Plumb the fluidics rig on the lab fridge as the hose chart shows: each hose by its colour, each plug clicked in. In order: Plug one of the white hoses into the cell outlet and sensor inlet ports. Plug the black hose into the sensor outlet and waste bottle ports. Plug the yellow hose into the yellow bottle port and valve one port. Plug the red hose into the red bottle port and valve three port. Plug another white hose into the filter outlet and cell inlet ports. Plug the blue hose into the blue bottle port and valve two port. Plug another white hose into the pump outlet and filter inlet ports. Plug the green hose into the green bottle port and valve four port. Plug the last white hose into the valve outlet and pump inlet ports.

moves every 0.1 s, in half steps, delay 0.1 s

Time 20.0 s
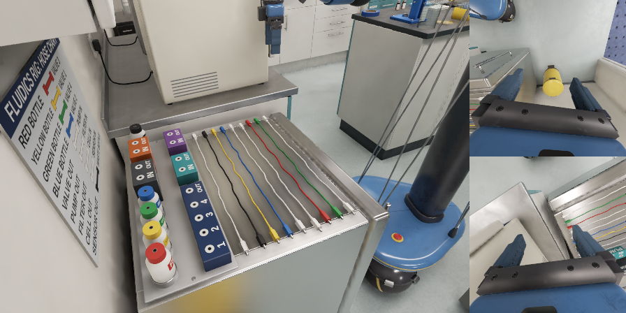C538 R525571487500600500507500400094e598536510 L613598305500600500507500400094e645547377

hold
B501500501
B505502504
R500500500 B510504509
B516505513
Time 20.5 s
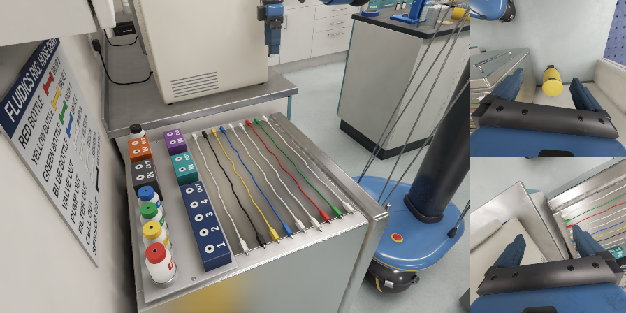C538 R524571485500600500508500400094e597536509 L613597304500600500508500400094e645547377

B520507517
B524509520
B527510523
B529510526
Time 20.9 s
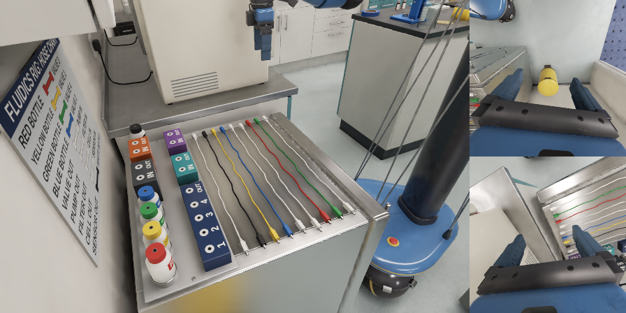C538 R514571472500600500513500401094e587536501 L613598296500600500513500401094e642547371

B531511528
B532512528
B532512528
B532512528
